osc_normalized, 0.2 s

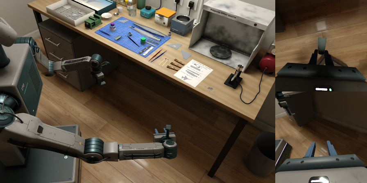R 769 -105 562, 0 86 -50, 100 0 0, 38. L 420 389 487, -1 -1 -100, 47 -88 1, 22. Camera 513 -819 1640, 11 69 -72, 99 -12 3

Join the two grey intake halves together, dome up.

[0.001, -0.002, 0.075, 0.000, 0.000, 0.000, 0.30, -0.003, 0.003, 0.079, 0.000, 0.000, 0.000, 0.63]
